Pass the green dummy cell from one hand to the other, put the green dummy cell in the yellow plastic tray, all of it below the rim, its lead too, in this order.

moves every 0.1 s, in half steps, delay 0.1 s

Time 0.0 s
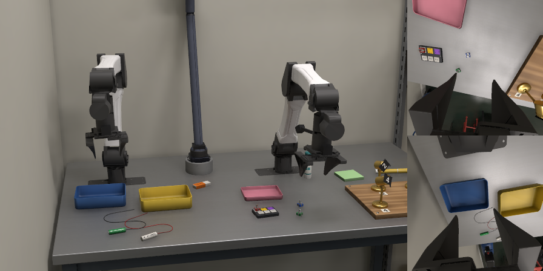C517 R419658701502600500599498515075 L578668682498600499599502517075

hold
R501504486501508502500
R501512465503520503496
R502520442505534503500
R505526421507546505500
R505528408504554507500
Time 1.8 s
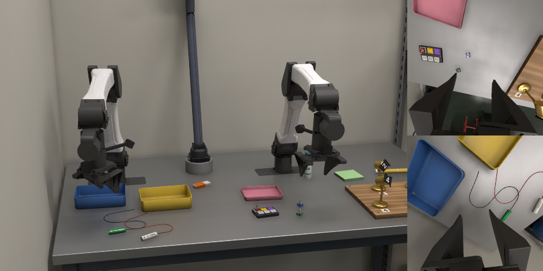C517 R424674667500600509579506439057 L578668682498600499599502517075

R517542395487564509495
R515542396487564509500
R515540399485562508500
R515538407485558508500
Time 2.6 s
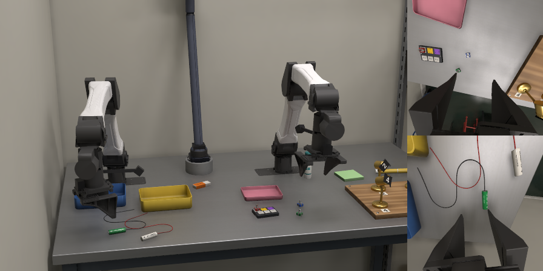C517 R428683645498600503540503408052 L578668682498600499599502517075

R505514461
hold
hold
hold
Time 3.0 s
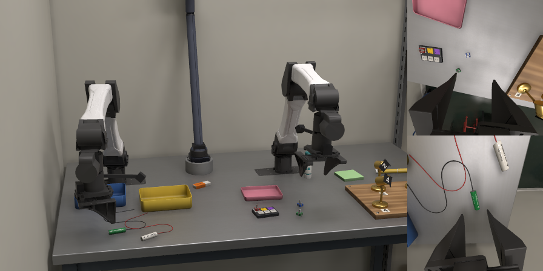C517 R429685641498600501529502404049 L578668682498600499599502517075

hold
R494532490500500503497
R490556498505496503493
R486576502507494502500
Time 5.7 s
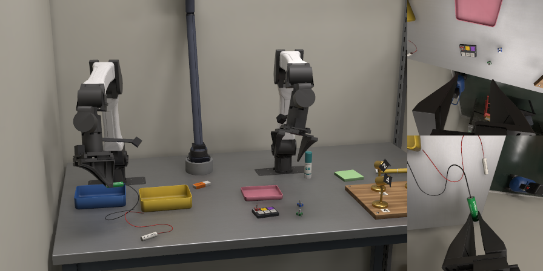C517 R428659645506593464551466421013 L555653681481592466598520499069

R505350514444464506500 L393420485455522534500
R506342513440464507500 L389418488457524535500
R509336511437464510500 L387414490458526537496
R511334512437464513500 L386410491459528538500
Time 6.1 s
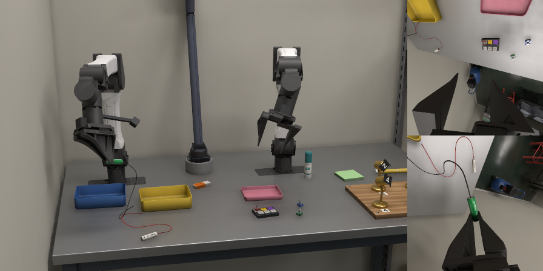C517 R429642648511584447563453438013 L542644679466582453594530485069

R513336515437464516500 L383406491459530538495
R519344518438464517500 L382402489461532540500
R524352521439462519500 L382400489462532539500
R535362528442460519500 L382402489465534539500
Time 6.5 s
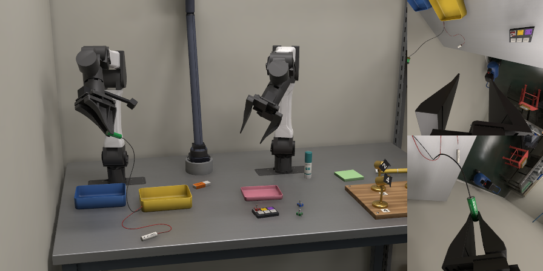C517 R430622650515568429573443461013 L527634678449568447586539467064

R545370533443456520500 L379402489468534539497
R557380538446452521500 L378398488468536539500
R566390545449450521500 L376398486469538540500
R573404547453448520500 L379402486471538539500
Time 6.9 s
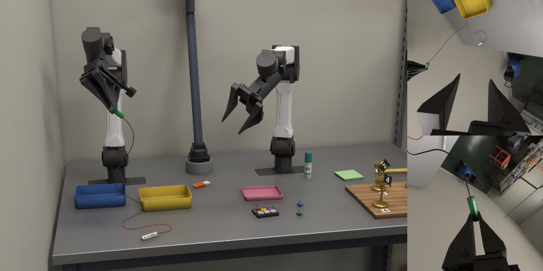C517 R435607654523553419582444486013 L512625679432553449573545449061

R582416551456446520500 L382410489475540538497
R589426553459444517500 L383410491475540535500
R592436553462444517500 L383406494474542537500
R590442551464446516500 L387406495474540534500
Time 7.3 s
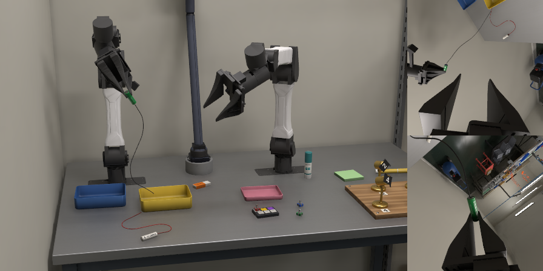C517 R445598661538543418586451514013 L497615678417536457556548433058

R585446548464448513500 L394414500475538532500
R578450543467452511500 L405426501478534530500
R567454537470458508500 L418436503480532526497
R558460529474464507500 L432448501484526522497
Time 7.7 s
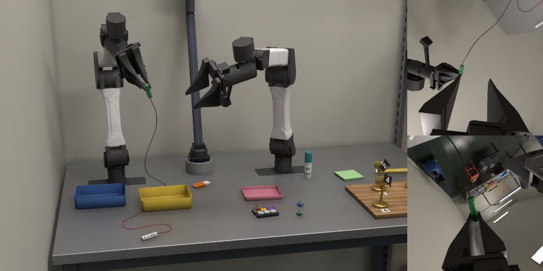C517 R458595667555538425582459539013 L482604677408521468538546420058

R548466519477470504500 L445454501486522518500
R536472511481478503500 L459464502
hold
R516478500
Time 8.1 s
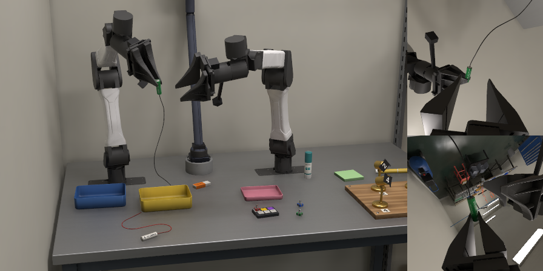C517 R464593671563535431577464553013 L475599677404512476527544414055

hold
hold
hold
hold
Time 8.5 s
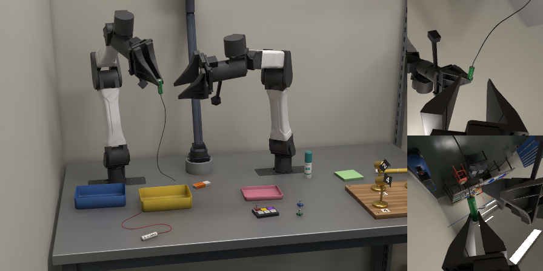C517 R465593672564535432577465554013 L474598678403511477525543413055

hold
hold
hold
hold
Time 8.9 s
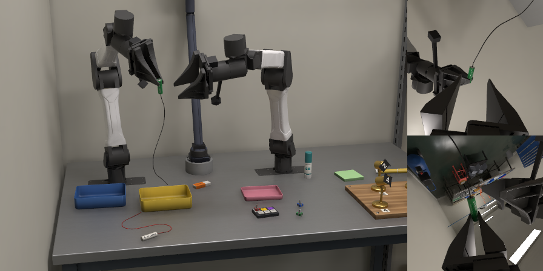C517 R465593672564535432576466554013 L474598678403511477525543413055

hold
hold
hold
hold
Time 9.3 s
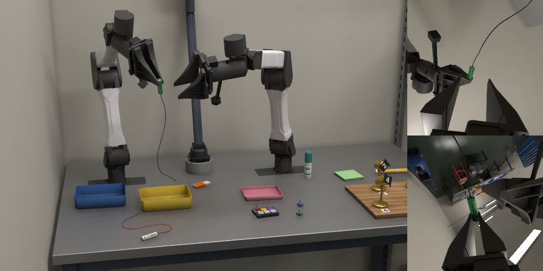C517 R465593672564535432576466554013 L474598678403511477525543413055

hold
hold
hold
hold
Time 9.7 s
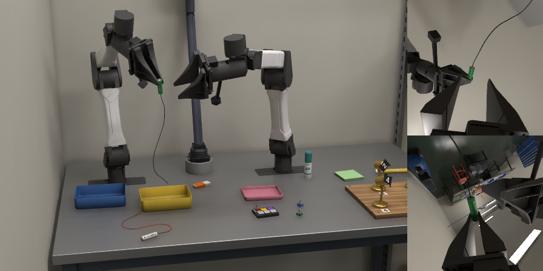C517 R465593672564535432576466555013 L474598678403511477525543413055

hold
hold
hold
hold
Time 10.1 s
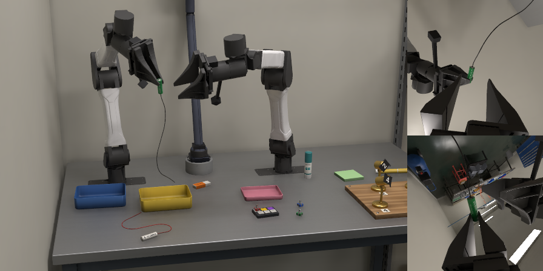C517 R465593672564535432576466555013 L474598678403511477525543413055

hold
hold
hold
hold
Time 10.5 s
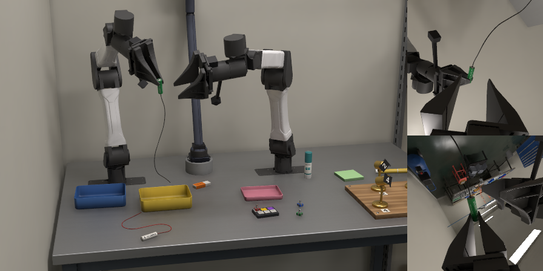C517 R465593672564535432576466555013 L474598678403511477525543413055

hold
hold
hold
hold
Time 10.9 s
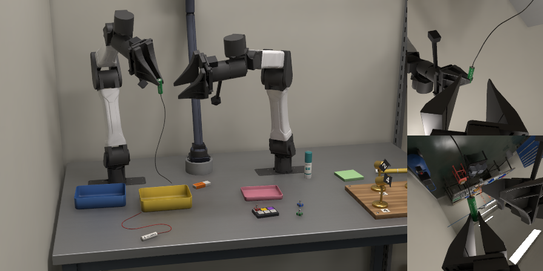C517 R465593672564535432576466555013 L474598678403511477525543413055

L486492496498504504492
L473498494500502500500
L458502489500500497482
L441506488502498496500
L433514487505496493479
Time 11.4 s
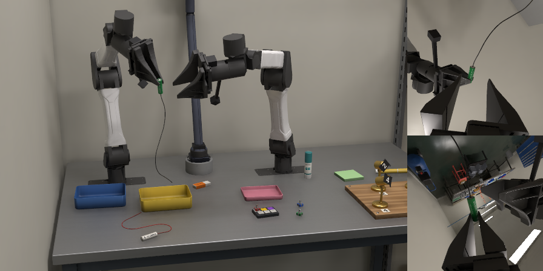C517 R465593672564535432576466555013 L473597677403510478524542413055

L437522486
L444526482509494492495
L454526481
L466524482510494494468
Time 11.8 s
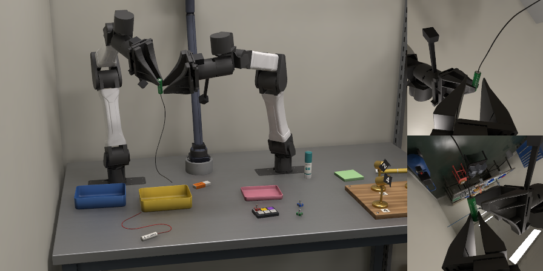C517 R465593672564535432576466555013 L464596677403510479524541412032

L477522486
hold
hold
hold
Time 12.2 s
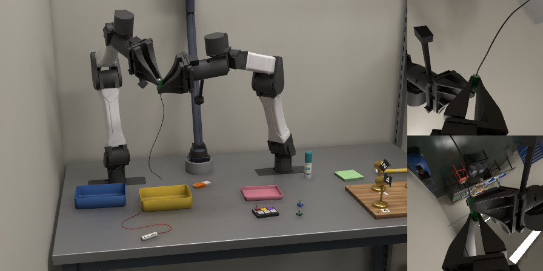C517 R465593671564535431577466554013 L461596676403512478525541413013

hold
hold
hold
hold
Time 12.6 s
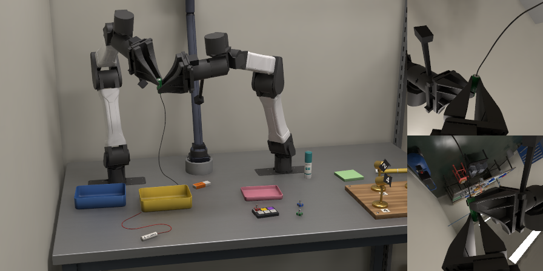C517 R465593671564535431577466554013 L461596676403512477525541413013

hold
hold
hold
hold
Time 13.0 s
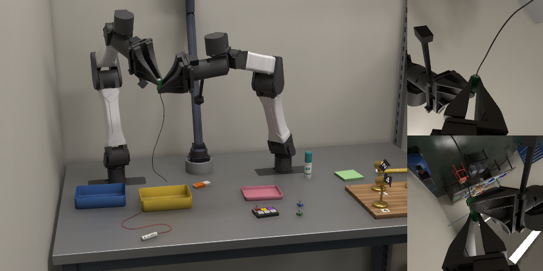C517 R465593671564535431577466554013 L461596676403512477525541413013

hold
hold
hold
hold
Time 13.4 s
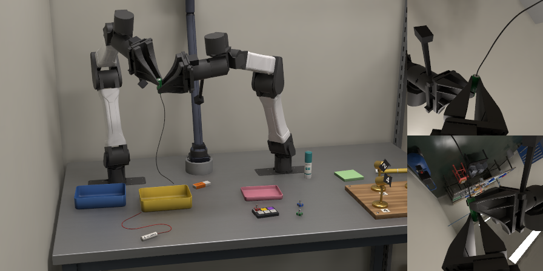C517 R465593671564535431577466554013 L461596676403512477525541413013

hold
hold
hold
hold
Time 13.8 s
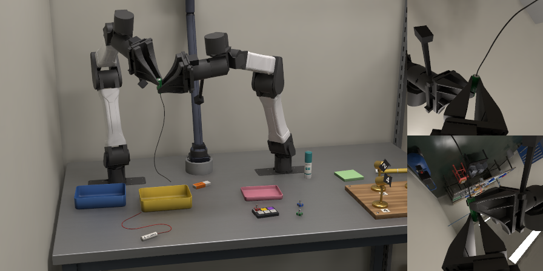C517 R465593671564534431577466554013 L461596676403512477525541413013

hold
hold
hold
hold
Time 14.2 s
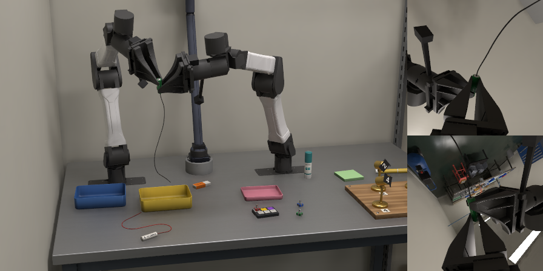C517 R465593671564534431577466554013 L461596676403512477525541413013

hold
hold
hold
hold
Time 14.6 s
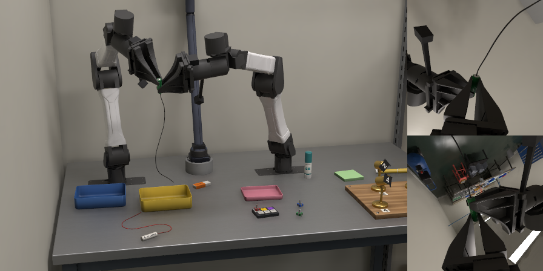C517 R465593671564534431577466554013 L461596676403512477525541413013

hold
hold
hold
hold
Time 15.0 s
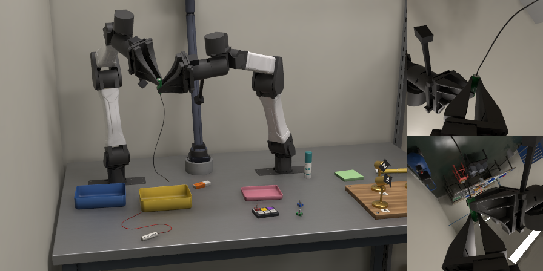C517 R465593671564534431577466554013 L461596676403512477525541413013

hold
R511484501493492498527
hold
hold
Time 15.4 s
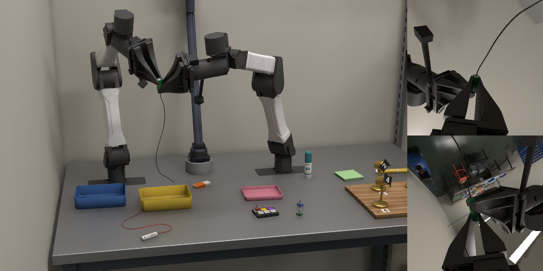C517 R465593671564534431577467554021 L461596676403512477525541413013

hold
R507488520494490500500 L485512492503496500500
R481490546490492504500 L485510492497496500500
R449494558485498510500 L485504495493498501500
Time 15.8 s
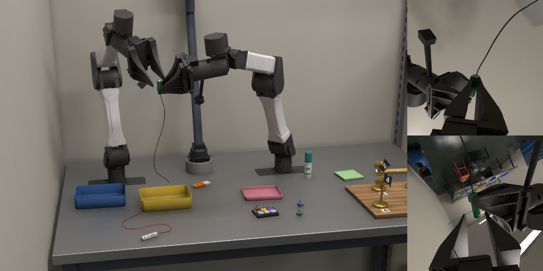C517 R464592670562534429578468554040 L461597676403513478526542413013

R410504552482508519500 L486496499486500502500
R382520532487516527500 L492490499481500503500
R366544487498526534500 L494488505480500502500
R367566452509528537500 L493492514480502499500
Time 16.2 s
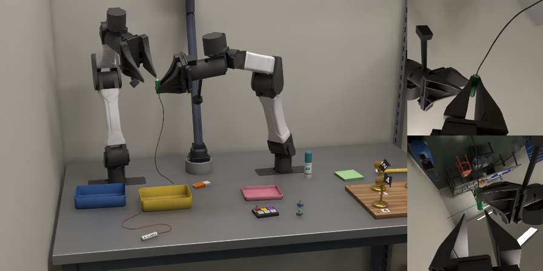C517 R454590675557529423582477552040 L460597677403512478525540412013

R368580432519526537500 L496494522480504496500
R373574434520522535500 L499496530481506493500
R383560443519516531500 L505506530484506490500
R397540455515510527500 L511518533487506485500
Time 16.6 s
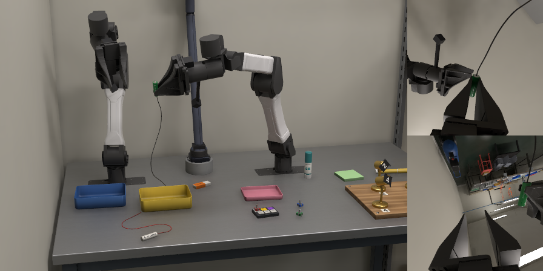C517 R433597666536539415593489534040 L458599678403513480523536410013

R413522467510506523500 L515532535492506478500
R433512479506502519500 L519550534493506471500
R460508490 L522572531495506461500
L526592530496506453500
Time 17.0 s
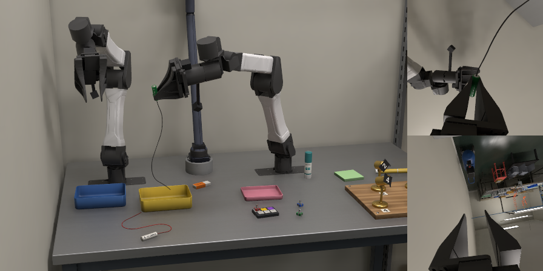C517 R418603659523549416597497525040 L458603680403519483522530407013

L529610533494508444500
R501498504501494502500 L523626538488510441500
L513640542485514441500
L497654545484518442500
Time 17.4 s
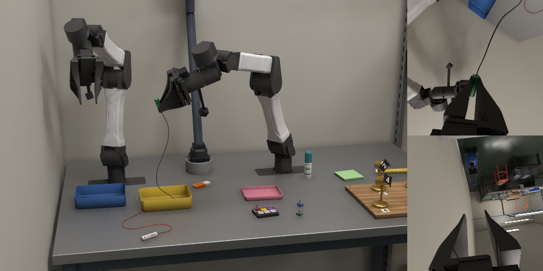C517 R416604658522550416597500526040 L460613684407534485524526406013

L480668547484520445500
L470670545485522449500
L462662539485524455500
L464656526483522456500
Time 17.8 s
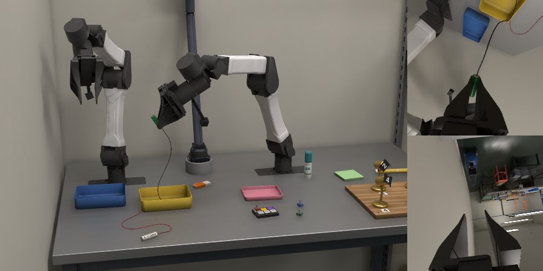C517 R416604658523550417597500526040 L458629692415552489520513403013

L475650511482520455500
L489644496479520452500
L505644485476518449500
L519640473475516445500
